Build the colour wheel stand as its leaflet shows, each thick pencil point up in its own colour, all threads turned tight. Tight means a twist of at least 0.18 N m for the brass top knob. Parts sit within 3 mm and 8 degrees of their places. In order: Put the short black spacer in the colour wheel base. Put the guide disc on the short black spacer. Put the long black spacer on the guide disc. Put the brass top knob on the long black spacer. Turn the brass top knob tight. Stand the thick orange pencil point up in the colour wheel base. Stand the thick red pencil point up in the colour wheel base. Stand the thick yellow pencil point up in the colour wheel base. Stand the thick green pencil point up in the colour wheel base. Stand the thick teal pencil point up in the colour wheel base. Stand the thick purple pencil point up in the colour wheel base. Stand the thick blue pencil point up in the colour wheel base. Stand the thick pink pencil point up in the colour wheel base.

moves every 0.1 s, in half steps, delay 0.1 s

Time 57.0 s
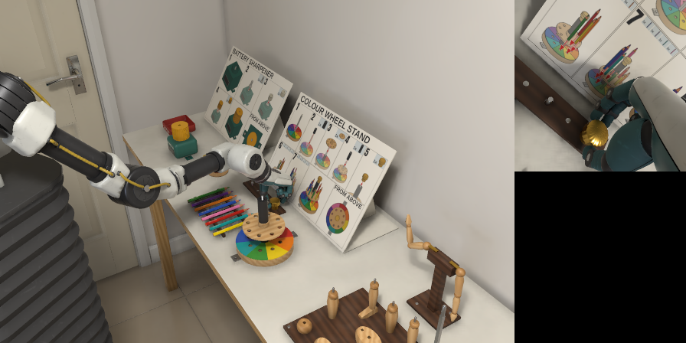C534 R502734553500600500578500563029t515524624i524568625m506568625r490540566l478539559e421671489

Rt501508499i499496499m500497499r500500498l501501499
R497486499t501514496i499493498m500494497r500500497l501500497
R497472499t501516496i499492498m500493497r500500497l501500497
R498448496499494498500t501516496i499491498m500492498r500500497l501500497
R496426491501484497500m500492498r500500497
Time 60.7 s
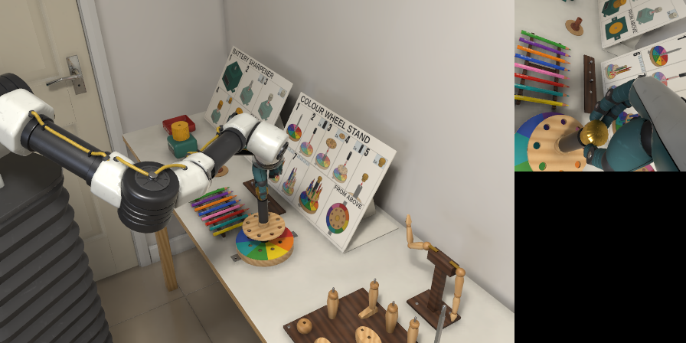C534 R494694513500600500494500600026t514526624i524567625m506567625r490543557l478541552e446636429

R499498498500544500500t500499500i500499500m500499500r500500501l500500501
R496498497499556498500t500501500
R497498499499556498500t500501500i499499500m500499500
R497498499500554500500t500501500l501500500
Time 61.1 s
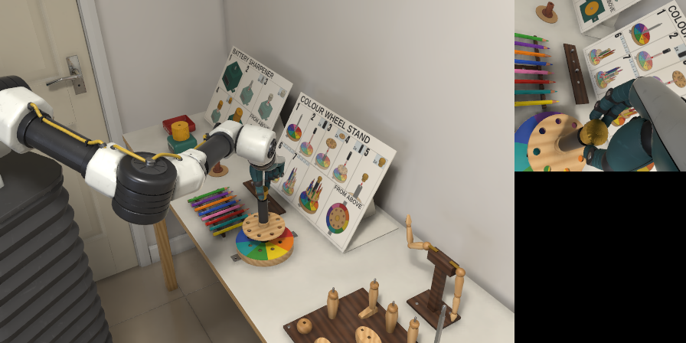C534 R494694513500600500522500598028t514526624i525568626m507568626r490543558l478541553e447628425

R496498502500552500500
R496498500500552500500
R496498500500558500500m500498499
R497498499500572500500i500498499
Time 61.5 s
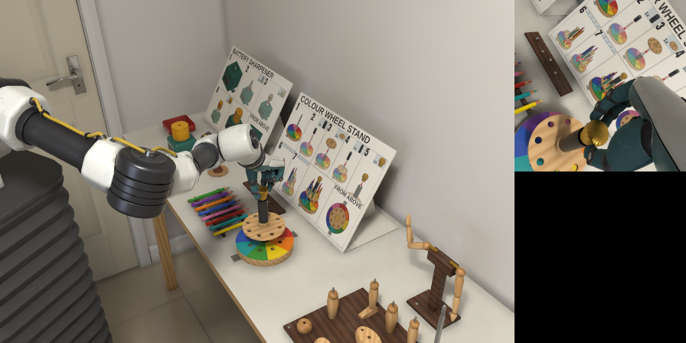C534 R494694513500600500555500583028t514525624i524568626m507568626r490543558l478541553e447623423

R496498502500586500500i500497499m500497499
R496498502499592498500
R496496502499594498500t501502500i499497500
R496498502499598498500i499496500m500497500
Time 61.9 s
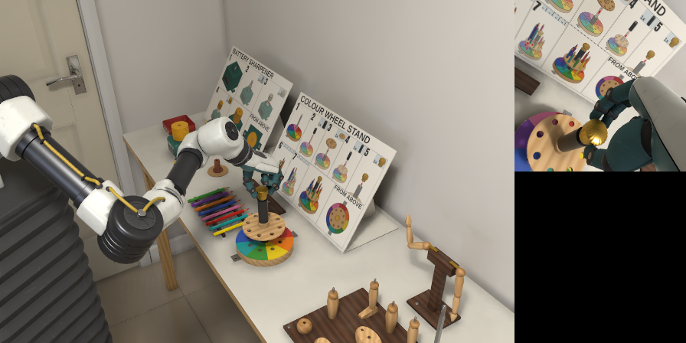C534 R494694512500600501592500538027t514525624i525568625m507567625r490543558l478541553e435653429

R495498504498600501500
R494498505498604501500
R494498505498602501500t502503499m499499499
R494500505498572501500i499497499
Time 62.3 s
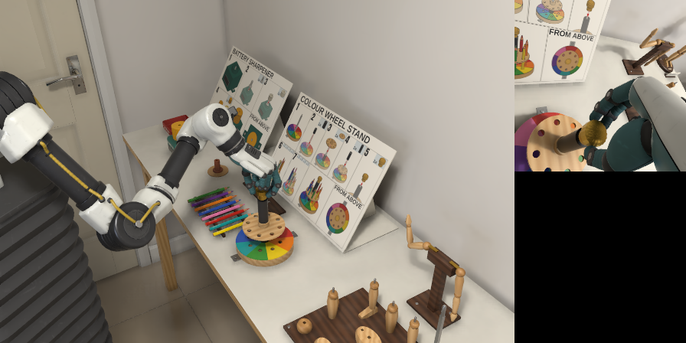C534 R494694512501600501595500469027t513525625i524567626m507566626r490543558l478541553e424674456

R495498504496532502500t502504499m500499499
Rm500498499
Rt502503500
Ri500496499m500497499
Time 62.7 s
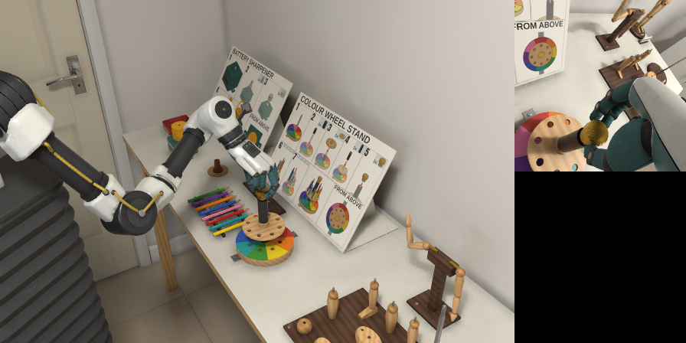C534 R494694513500600500585500448027t514526624i524568626m506567626r490543558l478541553e422675470

R496498502t502497500i500501499m500503499
R496498502500500500500i500502499m500504500
R498498501500492500500t501496500i499503499m500504500
R499498498500454500500t499498500
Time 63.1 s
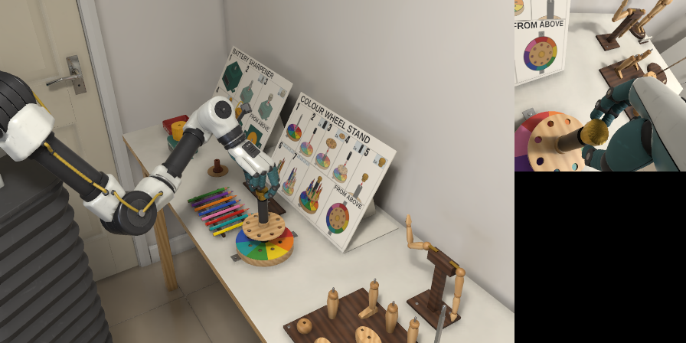C534 R494694513500600500586500448032t516524624i524570625m506570625r490543558l478541553e422675470

R501496497500412500500i500502500
R500494496500390500500t499499500m500501500r500500502l500498502
R498494496502390499500i500501501l500498503
R496494500503396501500r500497504l500499502
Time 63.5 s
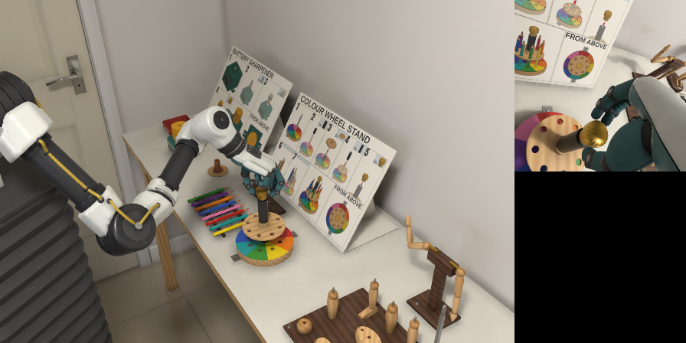C534 R494695512500600499600500503035t515522624i524572625m506572625r490542559l478540554e425672451

R495494503501404502500r500499503l500500502
R495494507501410502500r500500503
R496496506501420502500r500500503l500500502
R498496505503430501500r500500502
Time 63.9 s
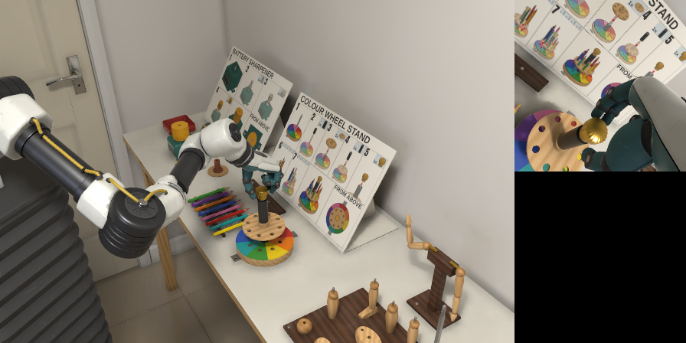C534 R494694512500600499577500564036t515521624i523572626m506572625r490541563l478540556e438646425

R499496503503436501500r500500502l500500502
R501494502501442502500r500500502e540384518
R504494503500452500500r500499501l501500502e511476508
R500494504502460499500e493538499
